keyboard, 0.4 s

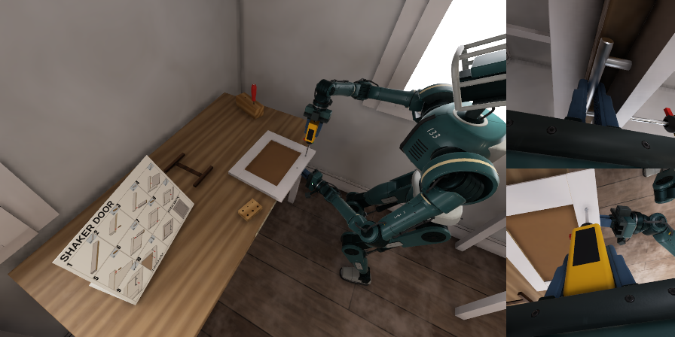R 289 731 864, -11 97 -20, 87 0 -49, 42. L 266 949 826, -65 -4 76, 3 -100 -2, 11. Base. Camera 1719, 2 75 66, 100 -2 0

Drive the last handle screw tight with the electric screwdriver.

R> d1 f5 x10 L> r1 w1 x10
